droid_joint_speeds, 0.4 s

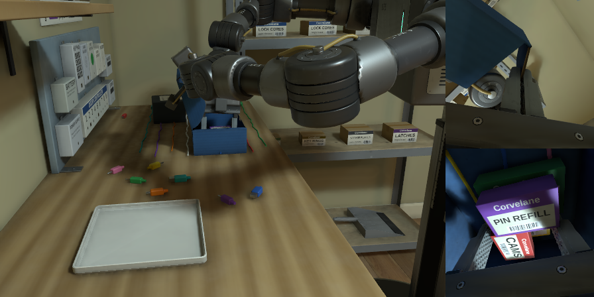R joints 96 9 -113 85 -52 10 70, 564 -16 21, 3 29 -96, -99 -14 -8, 70. L joints 74 37 -82 92 -8 22 20, 628 30 225, 22 -97 -6, 57 8 82, 2. Torso joints 707. Base. Camera 489 1053 371, 6 -94 -33, -100 -5 -2

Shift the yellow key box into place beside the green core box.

[0.01, 0.00, 0.00, 0.00, 0.00, 0.00, 0.00, 0.40, 0.05, -0.04, 0.12, -0.09, -0.20, 0.11, 0.91, 1.00, -0.005, 0.000, 0.000, 0.000]
